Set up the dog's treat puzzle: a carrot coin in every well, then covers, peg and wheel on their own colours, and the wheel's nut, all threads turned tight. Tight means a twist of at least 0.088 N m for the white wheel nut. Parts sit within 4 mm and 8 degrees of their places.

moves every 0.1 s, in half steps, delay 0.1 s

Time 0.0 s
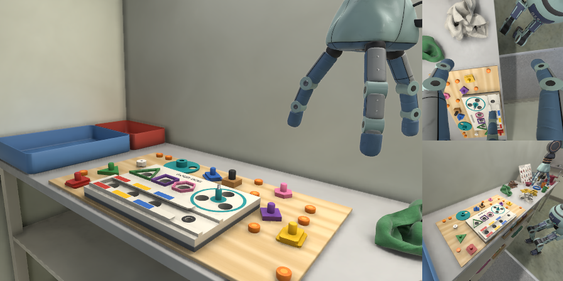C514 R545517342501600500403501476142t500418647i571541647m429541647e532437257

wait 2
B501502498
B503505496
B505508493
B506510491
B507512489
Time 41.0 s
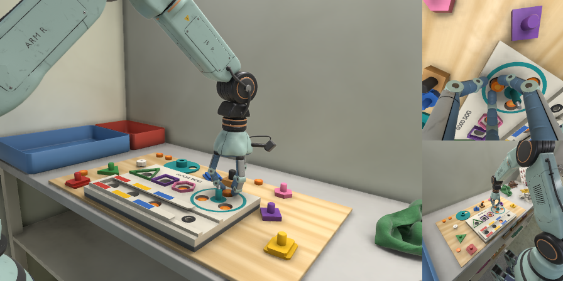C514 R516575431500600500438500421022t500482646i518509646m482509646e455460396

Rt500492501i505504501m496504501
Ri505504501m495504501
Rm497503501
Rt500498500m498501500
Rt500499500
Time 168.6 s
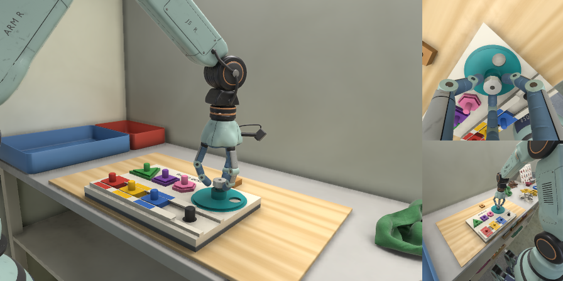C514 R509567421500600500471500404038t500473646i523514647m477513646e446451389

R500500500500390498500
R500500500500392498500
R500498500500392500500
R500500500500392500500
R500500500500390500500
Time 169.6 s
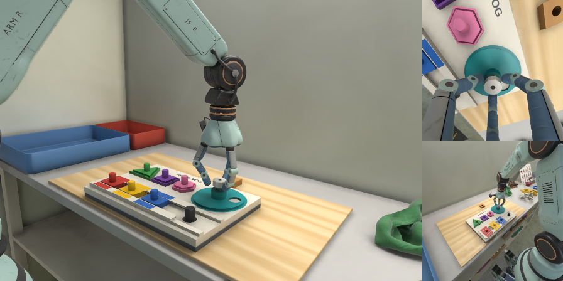C514 R508567421500600501600500507039t500473647i523514647m476514646e446451389

R500500500500392500500
R500500500500390500500
R500500500500390498500
R500500500500392498500
R500498500500392500500
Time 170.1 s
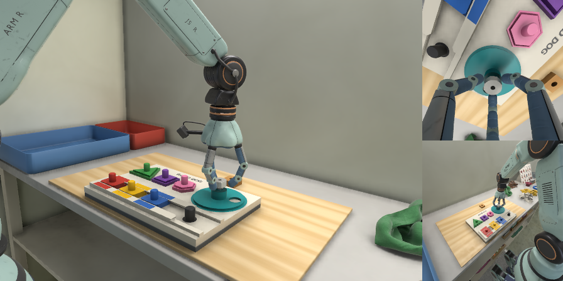C514 R508567421500600500537500593039t500473647i523514647m476514646e446451389

R500500500500390500500
R500500500500390500500
R500500500500390500500
R500500500500392500500
R500500500500392500500
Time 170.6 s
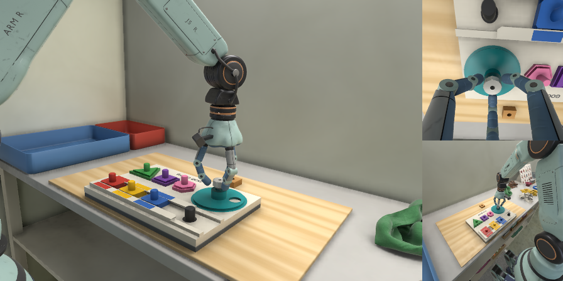C514 R508567421500600500448500586039t500473647i523514647m476514646e446451389

R500500500500392498500
R500500500502390498500t500505500i496497500m504498500
R500498500502392500500
R500500500500398500500t500505500i495497500m504498500
R500502500500438500500t500505500i495498500m504498500
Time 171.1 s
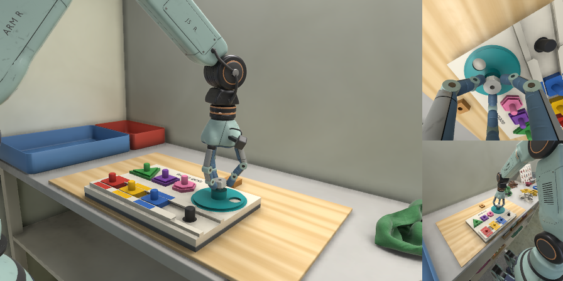C514 R509566421500600500400500502032t500477647i520511647m479513646e446451389

R500502500500478500500t500499500i495498500m504498500
R500502500500496500500t500499500i500500499m501499500
Rt500505498i495496497m505497498
Rt500510496i489494494m510494495
Rt500513495i485492493m514492493
R500500500500508500500t500511496i486492494m512493494
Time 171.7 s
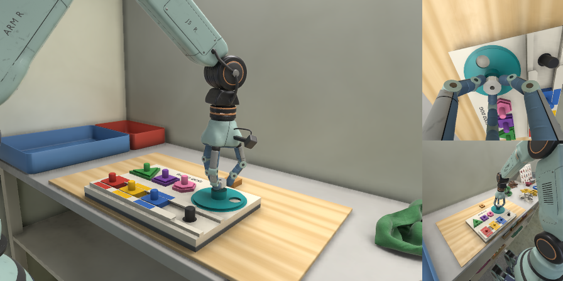C514 R509567421500600500401500483027t500478646i518510646m481511646e446451389

R500500500500546500500t500510496i488493494m511494495
R500500502500586500500t500509497i489494495m510494496
R500500502500604500500t500508497i490494495m509495496
R500500500500608500500
R500500500500610502500i490494496
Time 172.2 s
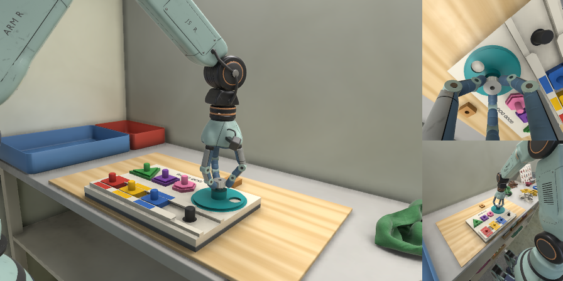C514 R509567421500600500406500535026t500479647i518510646m481511646e446451389

R500500500500608502500i490495496m508495496
R500500500498608500500
R500500500498608500500t500507497
R500500500500610500500
R500500500500608502500
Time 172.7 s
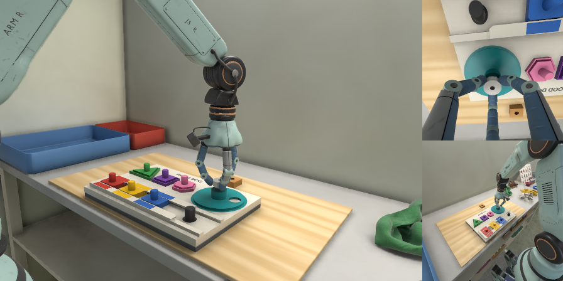C514 R508567421500600500481500598027t500479646i518511646m481511646e446451389

R500500500500610502500
R500500500500608500500
R500500500500608500500
R500500500500608500500
R500500498500610500500
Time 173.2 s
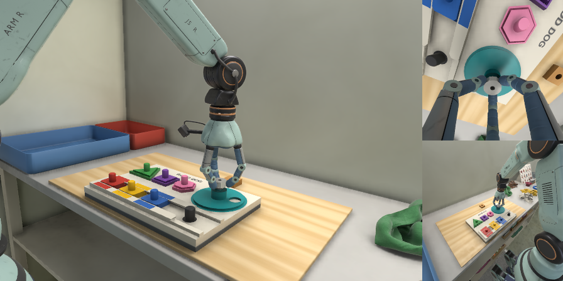C514 R508567421500600500574500568027t500479646i517511646m481511646e446451389

R500500498500608500500
R500500498500610502500
R500500498500610502500
R500500498498608500500
R500500498498610500500m508496497
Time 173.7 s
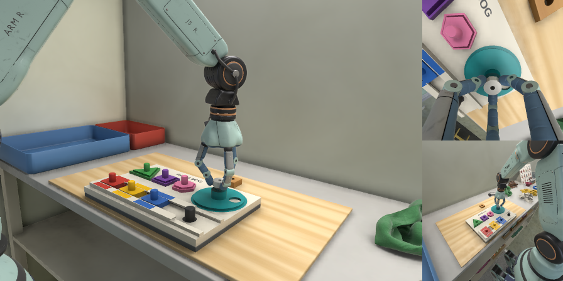C514 R509567421500600500596500473027t500479646i518511647m481511646e446451389

R498500500500608500500
R498500498500608500500
R498500498500608502500
R498500500500610502500
R498500500500610500500
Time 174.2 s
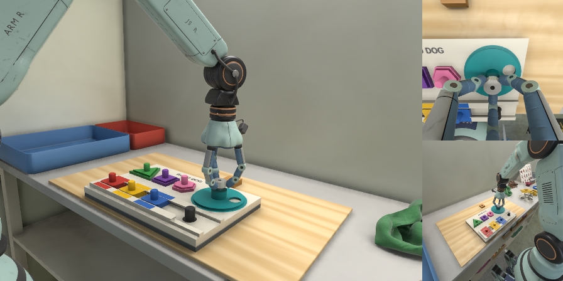C514 R509567421500600500527500404027t500479646i518510647m482511646e446451389

R498500500500608500500
R498500500500610502500
R500500500500602502500
R498500500498564500500
R498500500
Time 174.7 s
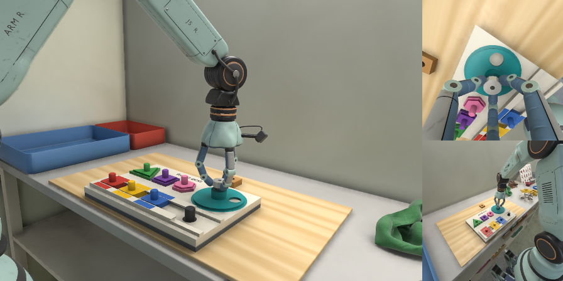C514 R509567421500600500433500425027t500479646i518511647m482511646e446451389

R498500500500502500500
hold
Rt500506498i492497497m506497498
Rt500502499i497499499m502499499
Rt500499500i501501500m499501500
Rt500497500i503502500m497502500
Rt500496500i504502500m496503500
Ri503502500m497502500
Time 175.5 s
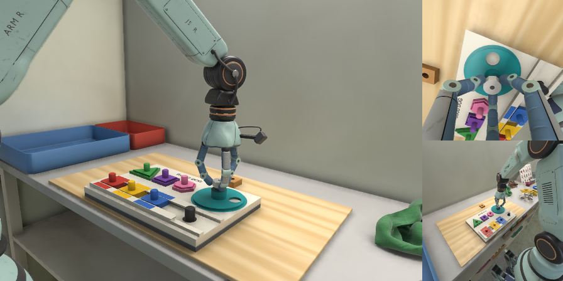C514 R508567421500600500426500433030t500476647i520511647m480512646e446451389

Rt500498500i503502500
Rt500499500m499500500
R502500500500492500500t500499500
R502500500500454500500m499500500
R500500500500414500500
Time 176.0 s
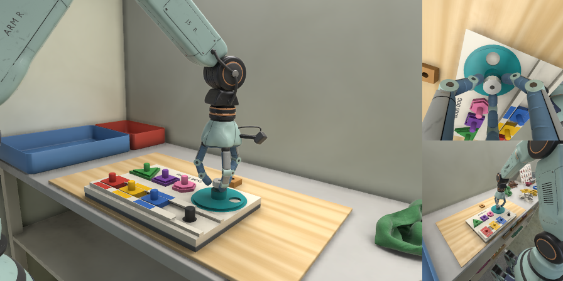C514 R508567421500600500428500431038t500473647i523514647m477514646e446451389

R500500500500394500500
R500500500500392500500
R500500500502390500500
R500500500502390500500
R500500500500390500500
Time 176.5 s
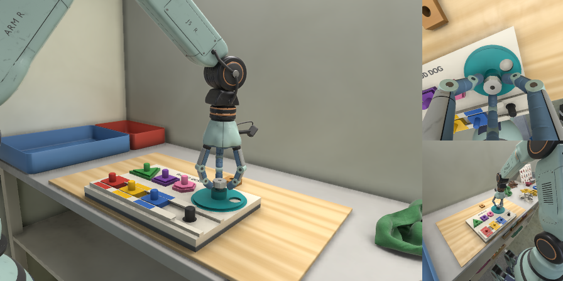C514 R508567421500600500512500401039t500473647i524514647m476514646e446451389

R500500500500390498500
R500500500502390500500
R500498500500390500500
R500500500500390500500
R500500500500390500500
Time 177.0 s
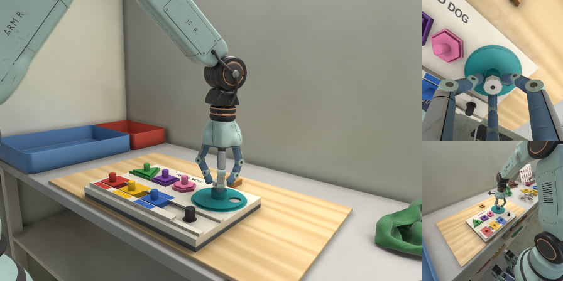C514 R509567421500600500591500459039t500473647i524514647m476514646e446451389

R500500500500390500500
R500500500500390500500
R500500500502390500500
R500500500502388500500
R500500500500390498500
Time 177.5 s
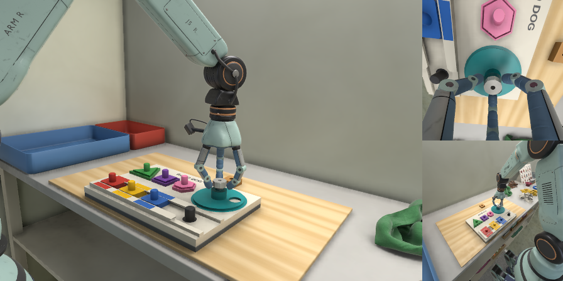C514 R508567421500600500582500557039t500473647i524514647m476514646e446451389

R500500500500392498500
R500498500500390500500
R500500500500390500500
R500500500500390500500
R500500500500390500500
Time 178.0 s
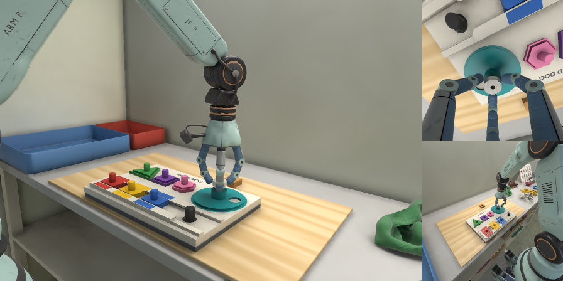C514 R508567421500600500494500600039t500473647i524514647m476514646e446451389

R500500500500390500500
R500500500500388498500t500505500i495497500m504498500
R500500500500390498500
R500500500500396500500t500506500i495497500m504498500
R500500500500436500500t500505500i495497500m504497500
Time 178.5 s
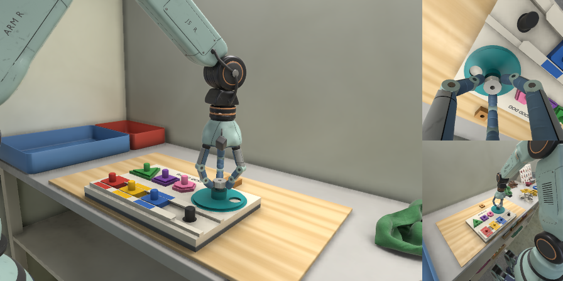C514 R508567421500600500411500546032t500476647i521512647m479513646e446451389

R500502500500478500500t500500499i495497500
Rt500503498i497498498m502498499
Rt500508497i492495496m507496497
Rt500512496i488493493m512494494
Rt500512495i486492492m513493493
R500500500500508500500i487492493m512493494
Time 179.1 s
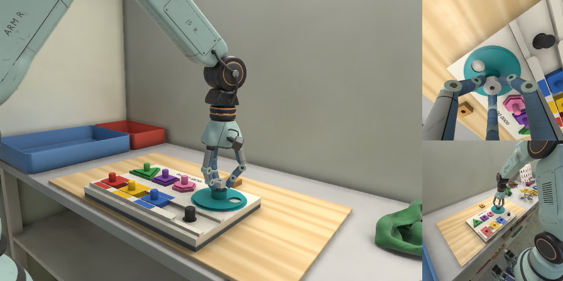C514 R509567421500600500402500519026t500479647i518510647m481511646e446451390

R500500502500544500500t500510496i489493494m511494495
R500500502500586500500t500509497i490493495m510494496
R500500500500606500500t500508497i490494495m509494496
R500500500500610500500m508494496
R500500500500610500500
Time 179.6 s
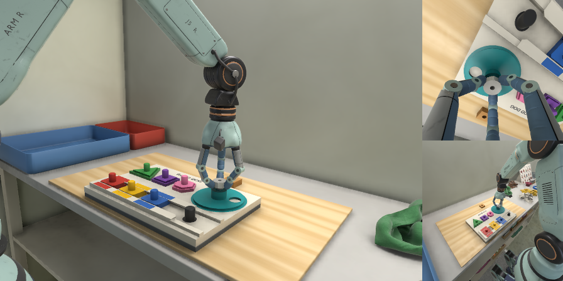C514 R508567421500600500425500566026t500479647i518510646m482511646e446451390

R500500500500610500500t500508497i491494496m508495496
R500500500500610502500
R500500500500610502500
R500500500500610500500
R500500500500608500500t500507497
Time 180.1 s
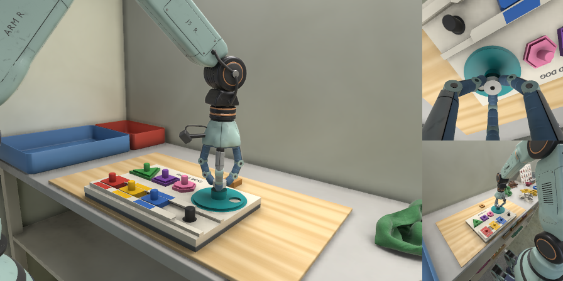C514 R508567421500600500518500598026t500479647i518510647m481512646e446451390

R500500500500610500500
R500500500500610500500
R500500500500610500500
R500500498500610502500
R500500498500610502500
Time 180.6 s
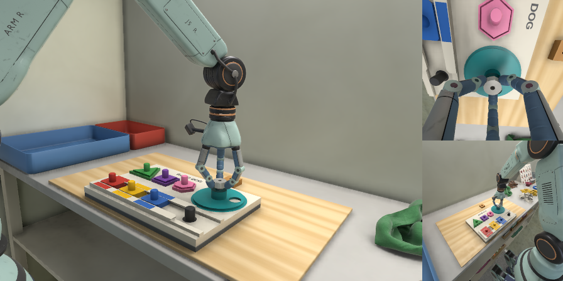C514 R508567421500600500593500536026t500479646i518510647m481512646e446451390

R500500498500610500500
R500500500500610500500
R498500500500610500500i490495496m507494497
R498500498498610500500
R498500498498608502500
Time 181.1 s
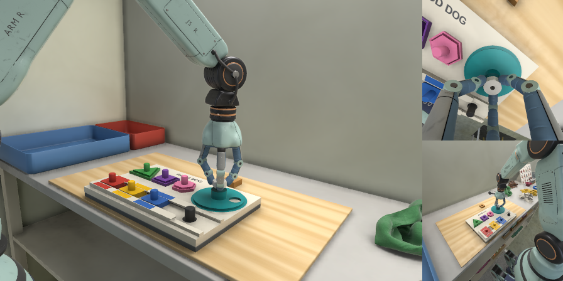C514 R509567421500600500579500438026t500479646i518510647m482512646e446451389

R500500500500610502500
R498500500500612500500
R498500500500610500500
R498500500500610500500
R498500500500610500500
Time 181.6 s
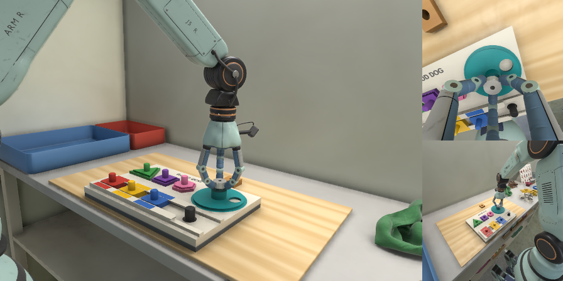C514 R509567421500600500488500401026t500479646i518510647m482511646e446451389

R498500500498602502500
R498500500500564502500
R500500500500524500500
hold
hold
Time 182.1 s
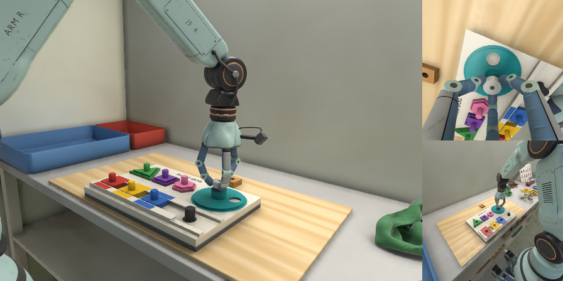C514 R509567421500600500427500432026t500478647i518510647m481511646e446451389

Rt500506498i493497497m505496498
Rt500502499i498499499m502499499
Rt500499500i501500500m499501500
Rt500497500i503501500m497502500
Rt500495500i504502500m496502500
hold
Ri504502500
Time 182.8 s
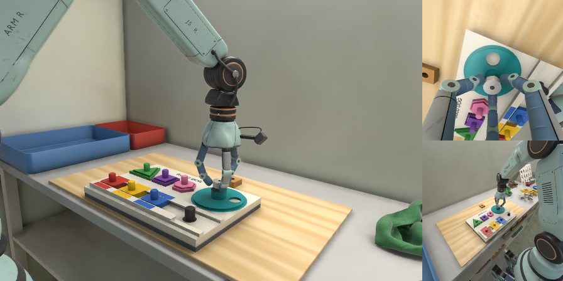C514 R509567421500600500427500432035t500474647i521512647m478513646e446451389

Ri502502500
R500500500500492500500
R500500500500456500500
R500500500500418500500
R500500500500402500500
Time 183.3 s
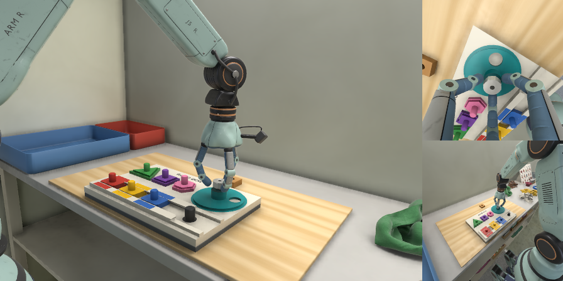C514 R509567421500600500444500417039t500473647i524514647m477513646e446451390

R500500500500396500500
R500500500502396500500
R500500500502396500500
R500500500500398498500
R500500500500396498500
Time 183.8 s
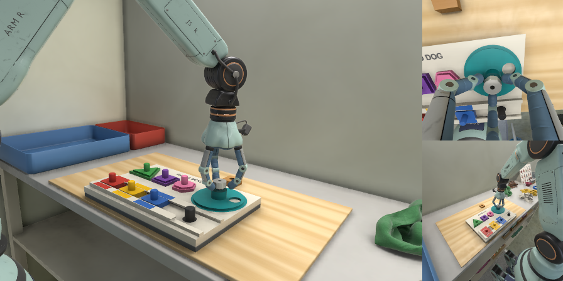C514 R509567421500600500536500407039t500473647i524514647m477513646e447451390

R500500500500396500500
R500500500500396500500
R500500500500396500500
R500500500500396500500
R500500500500396500500
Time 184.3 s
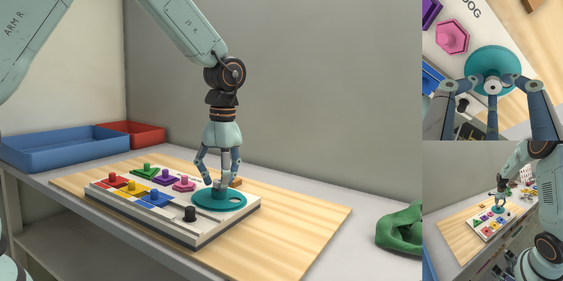C514 R508567421500600500597500477039t500473647i524514647m477513646e446451390

R500500500500398500500
R500498500500398500500
R500498500500396500500
R500500500502396500500
R500500500500396500500
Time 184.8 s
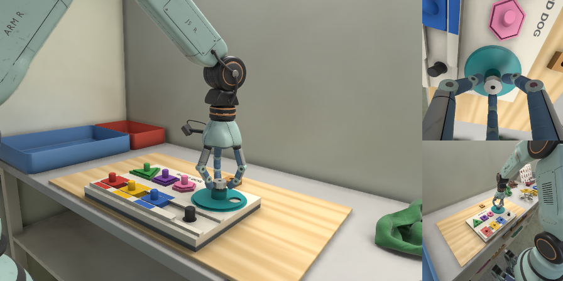C514 R508567421500600500574500567039t500473647i524514647m477513646e446451389

R500500500500396500500
R500500500500396500500
R500500500500396500500
R500500500500398500500
R500500500500396500500
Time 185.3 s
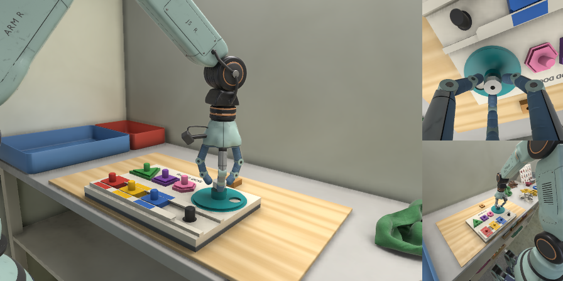C514 R508567421500600500487500599039t500473647i524514647m477513646e446451389

R500500500500396498500
R500500500502396498500
R500500500502396500500t500505500i495497500m504498500
R500500500500396500500
R500500500500404500500t500505500i495497500m504498500
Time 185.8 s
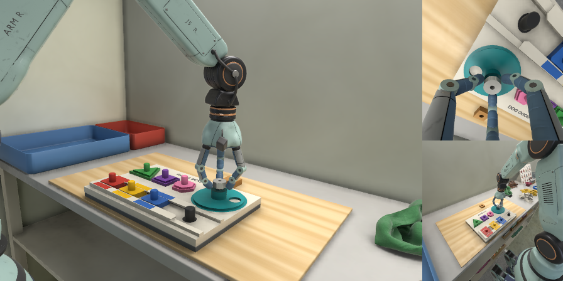C514 R508567421500600500411500545034t500475647i522513647m478513646e446451389

R500500500500440500500t500505500i495497500m504498500
R500502500t500501500i495497500m504498500
R500502500500496500500t500503499i497498498m503499499
Rt500507497i492495495m508496496
Rt500511495i487492493m512493494
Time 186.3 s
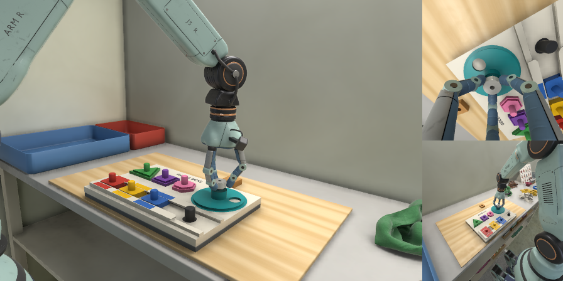C514 R508567421500600500400500509028t500478647i518511647m481511647e447451389

Rt500512495i486491493m514492493
R500500500500508500500t500510496i487492494m512493494
R500500500500546500500t500509496i489493494
R500500500500586500500i489494495m510494495
R500500500498604500500t500508497i490494495
R500500500498608500500m509494496
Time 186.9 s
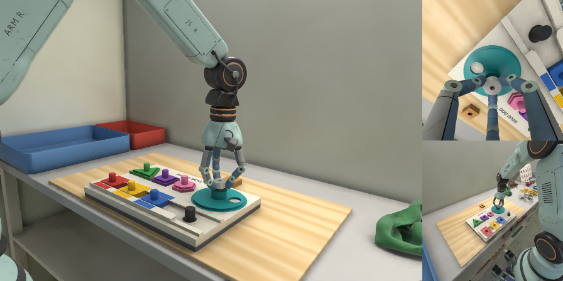C514 R508567421500600500409500542026t500479646i517510646m482511646e446451389

R500500500500608500500
R500500500500608500500t500507497i491494496
R500500500500608502500m508494496
R500500500500610502500
R500500500500610500500i491495496
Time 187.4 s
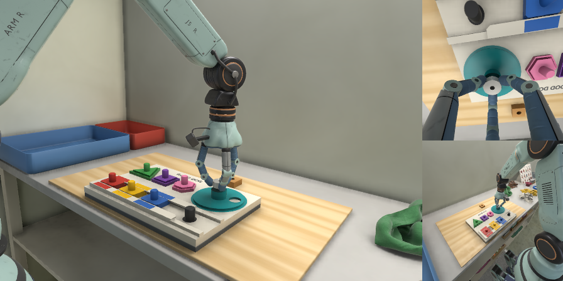C514 R508567421500600500486500599026t500479646i518510647m481511646e446451390

R500500500500608500500
R500500498500608500500
R500500498500610502500
R500500500500608502500
R500500500498608500500
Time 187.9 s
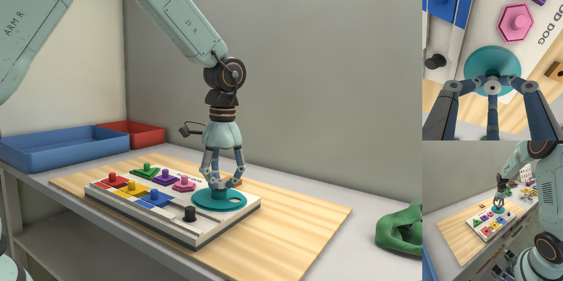C514 R508567421500600500577500564026t500479646i518511647m481511646e446451389

R500500498498608500500
R500500498500610500500
R500500498500610500500
R500500500500610500500
R500500500500608500500
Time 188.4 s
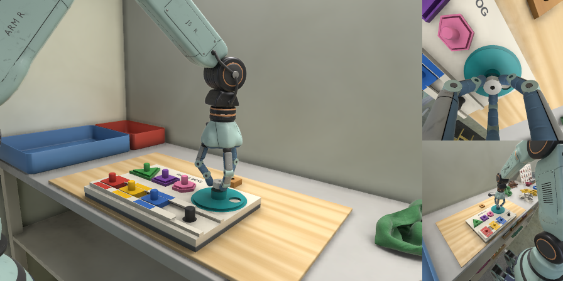C514 R509567421500600500595500468026t500479646i519509647m483512646e447451390

R500500500500610500500t500505498i491500497m502494498
R500500500500610500500t500506498i488503497m501489498
R498500500500602502500t500507498i487506497m501486498
R500500498500564500500t500507497i486506496m502486496
R498500498500526500500m502485496
